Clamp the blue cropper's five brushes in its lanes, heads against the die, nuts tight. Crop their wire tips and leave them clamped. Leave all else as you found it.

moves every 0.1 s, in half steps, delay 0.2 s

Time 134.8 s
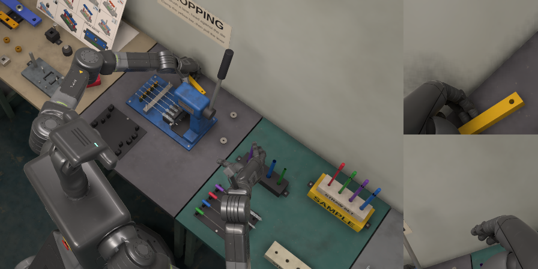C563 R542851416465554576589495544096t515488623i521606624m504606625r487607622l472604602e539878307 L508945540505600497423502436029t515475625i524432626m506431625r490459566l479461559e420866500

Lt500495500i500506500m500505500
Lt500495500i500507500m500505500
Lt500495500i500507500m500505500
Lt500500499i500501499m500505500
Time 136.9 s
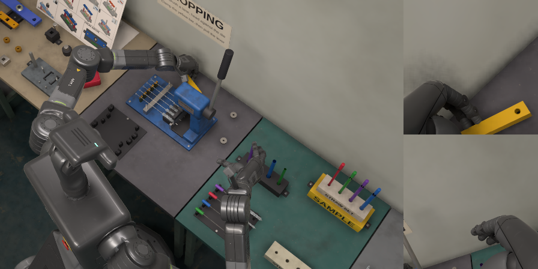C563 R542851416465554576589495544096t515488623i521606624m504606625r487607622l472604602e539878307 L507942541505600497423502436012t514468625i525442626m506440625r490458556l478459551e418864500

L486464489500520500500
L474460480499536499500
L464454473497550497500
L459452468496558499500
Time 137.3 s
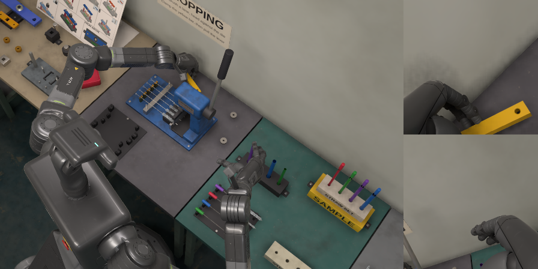C563 R542851416465554576589495544096t515488623i521606624m504606625r487607622l472604602e539878307 L505937539504600497417502444012t514468625i525442626m506440625r490458556l478459551e412861502

L457450463496564499500
L456456459496566499500t505475491i496514495r500499499
L449468452494566497500e466496500
L443482447493566499500
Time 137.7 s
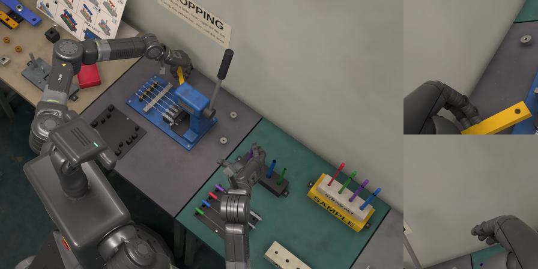C563 R542851416465554576589495544096t515488623i521606624m504606625r487607622l472604602e539878307 L497927533503600493402502482012t514468625i525442626m506440625r490458556l478459551e402860503

L442492445494564500500
L443500447496562501500
L452502455497556503500
L462504465496546504500
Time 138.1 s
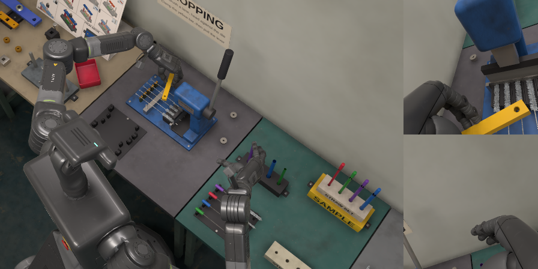C563 R542851416465554576589495544096t515488623i521606624m504606625r487607622l472604602e539878307 L485924522500599489404503528012t515468625i524441626m506440625r490457556l478459551e396860502

L474508475497532503500
L487512485500518503500
L493508493500508503500
hold
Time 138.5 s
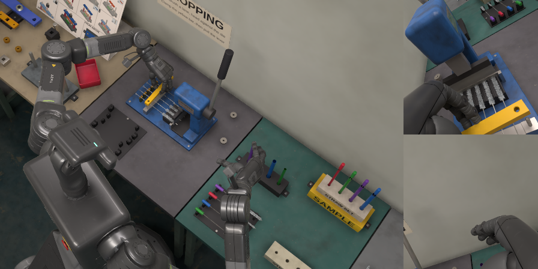C563 R542851416465554576589495544096t515488623i521606624m504606625r487607622l472604602e539878307 L478926516495599489416502555012t515468625i524441626m506440625r490457556l478459551e397861502

hold
L500496497
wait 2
L500498497501500499500
L500500497506504494500
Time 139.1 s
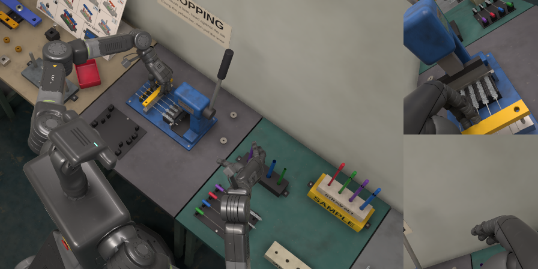C563 R542851416465554576589495544096t515488623i521606624m504606625r487607622l472604602e539878307 L477927516493599489417501556012t515468625i524441626m506440625r490457556l478459551e397861502

L497502497507504496500
L497504497
L497506497501500499500
L500508497
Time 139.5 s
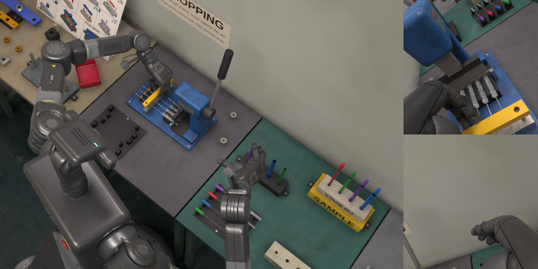C563 R542851416465554576589495544096t515488623i521606624m504606625r487607622l472604602e539878307 L477928516496600492419501558012t515468625i524441626m506440625r490457556l478459551e396861502

L500508497
L501508499
L500508500
L499508499
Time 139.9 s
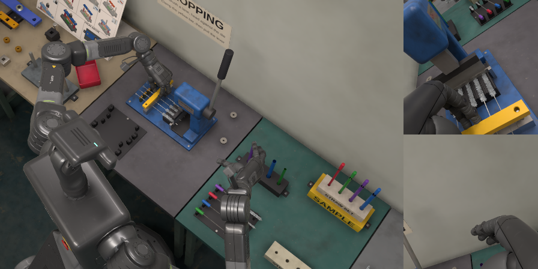C563 R542851416465554576589495544096t515488623i521606624m504606625r487607622l472604602e539878307 L477930516496600492419501558012t515468625i524441626m506440625r490457556l478459551e396863502

L500510497
L500510497
L500508497e504496501
L499508499
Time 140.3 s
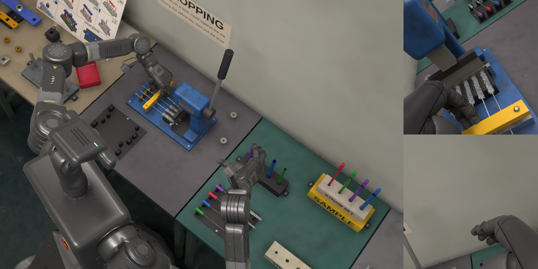C563 R542851416465554576589495544096t515488623i521606624m504606625r487607622l472604602e539878307 L477933516496600492419501558012t515468625i524441626m506440625r490457556l478459551e397864501

L499506499
L500504497
L501500499
L499500499
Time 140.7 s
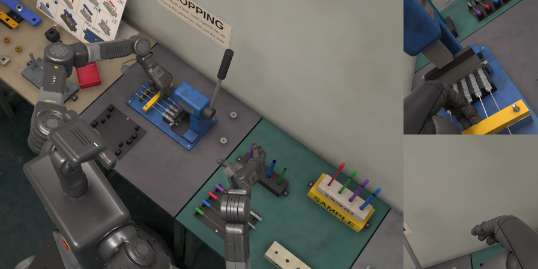C563 R542851416465554576589495544096t515488623i521606624m504606625r487607622l472604602e539878307 L477935516496600492419501558012t515468625i524441626m506440625r490457556l478459551e397863502

L499498499
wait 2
L500500497t502487496i499508497m500504498
Lt500499500i500501500m500501500
Lt500501500i500499500m500499500
L499494499t500501500i499498500m500498500
L499486499t500501500i499498500m500498500
L497474500t500502500i500497500m500497500
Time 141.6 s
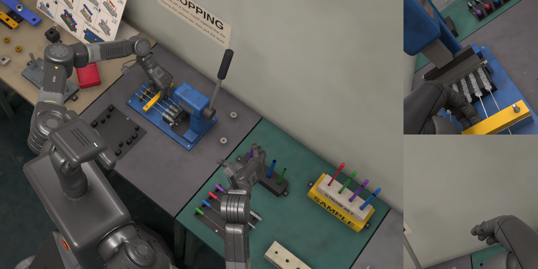C563 R542851416465554576589495544096t515488623i521606624m504606625r487607622l472604602e539878307 L478935516496600492419501558016t515470625i524440627m506439625r490457556l478459551e397864502

L497458503500498500500t501507499i500490499m500492500r500501504l500500502
L496446504500494500500t501512499i500486499m500487500r500501503l500501503
L489440509500486500500t500509499m500490500r500502507l501502506
L480440517499478499500t500504500m500495500r500501504l500501503
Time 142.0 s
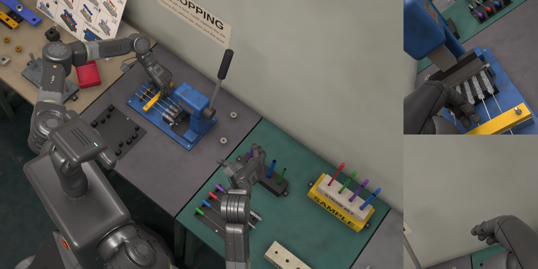C563 R542851416465554576589495544096t515488623i521606624m504606625r487607622l472604602e539878307 L477929516496600492418501557027t515475625i524433626m506433625r490458558l478459552e395861502

L470436530499462496500i500499500
L462434538499450496500r500500502l500500502
L459438538499450496500
L465448533500458497500r500500502
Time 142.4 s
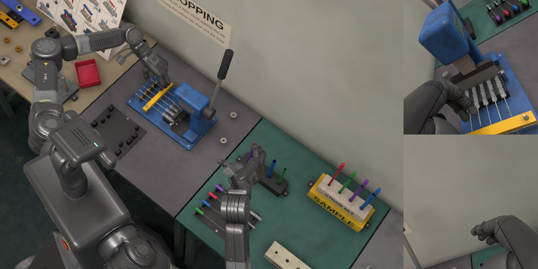C563 R542851416465554576589495544096t515488623i521606624m504606625r487607622l472604602e539878307 L473916521500600491408503538041t515481624i523425626m506425625r490459562l478460556e383854501

L478464523499470499500r500500502l501500502
L486478514499482499500
L494490506500492500500
hold
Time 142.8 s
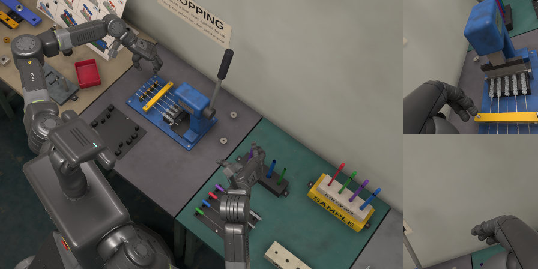C563 R542851416465554576589495544096t515488623i521606624m504606625r487607622l472604602e539878307 L466907528504599491401505512041t515481624i523425626m506425625r490459565l479460559e375850499

hold
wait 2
B500500499
B499502493
B498505480
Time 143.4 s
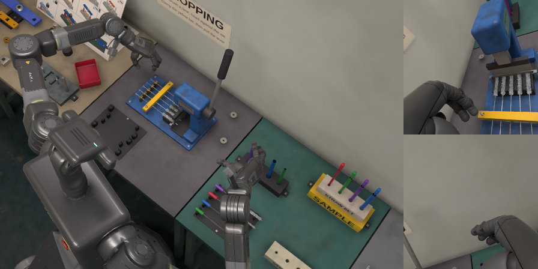C563 R542851416465554576589495544096t515488623i521606624m504606625r487607622l472604602e539878307 L466906528504600491401505510041t515481624i523425626m506425625r490459565l479460559e375850499

B497509465
B497512452
B496515442
B495517434
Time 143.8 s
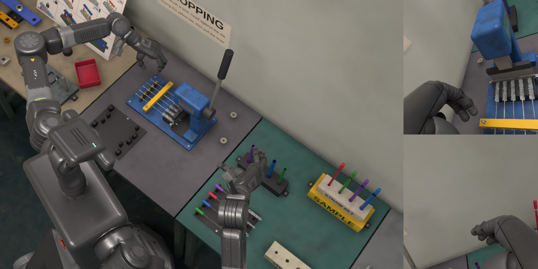C563 R543851409471554579592495538096t515488623i521606624m504606625r487607622l472604602e530878300 L475906527504600491402505517041t515481624i523425626m506425625r490459565l479460559e384850506

B494519428
B494519425
B495519426
B495519428
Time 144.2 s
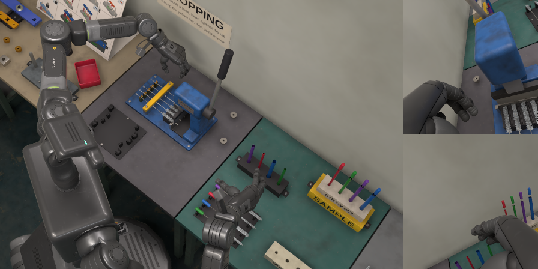C563 R541851392487554583598495518096t515488623i521606624m504606625r487607622l472604602e506878287 L498906521502600490407505536041t515481624i523425626m506425625r490459566l479460559e405850519

B495517435
B496514443
B497511455
B497508469
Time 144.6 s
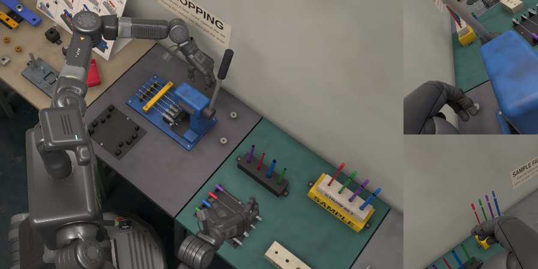C563 R536851376504554584600495498096t515488623i521606624m504606625r487607622l472604602e481878280 L520906510500599490416505554041t515481624i523425626m506425625r490459566l479460559e428850526

B498504483
hold
hold
hold
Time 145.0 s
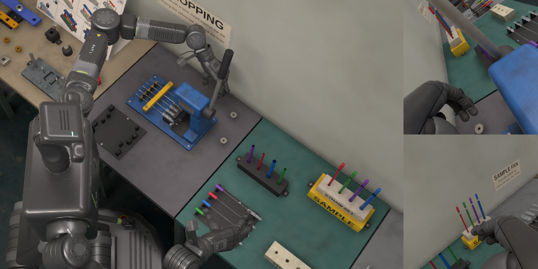C563 R533851369511554583599495490096t515488623i521606624m504606625r487607622l472604602e473878278 L529906504499600490421505561041t515481624i523425626m506425625r490459566l479460559e436850528

hold
hold
hold
hold
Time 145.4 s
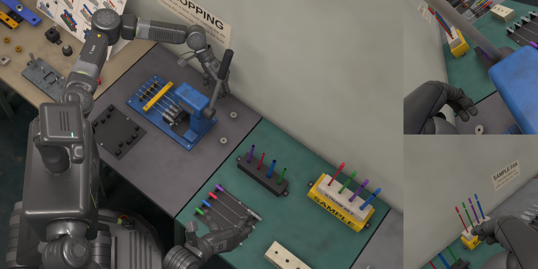C563 R534851369511554583599495490096t515488623i521606624m504606625r487607622l472604602e474878278 L529906504499600490421505561041t515481624i523425626m506425625r490459566l479460559e435850528

hold
L504508493
L514522489500498500500
L531544486500494500500
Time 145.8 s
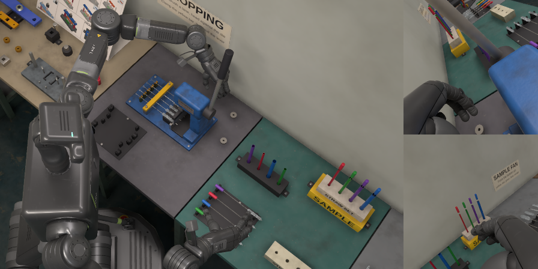C563 R533851369511554583599495490096t515488623i521606624m504606625r487607622l472604602e474878278 L529907504499600490421505561041t515481624i523425626m506425625r490459566l479460559e436850528

L549560487501492501500
L568572491501490501500
L578576498503490503500
L568572500503490503500
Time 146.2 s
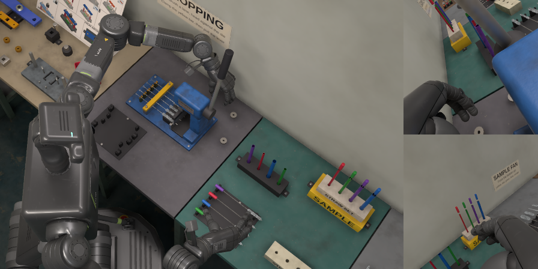C563 R533851369511554583599495490096t515488623i521606624m504606625r487607622l472604602e474878278 L539919502498600490418504557041t515481624i523425626m506425625r490459566l479460559e446856524

L548564500503492503500
L528558500
L514550500
L506540500e515516484
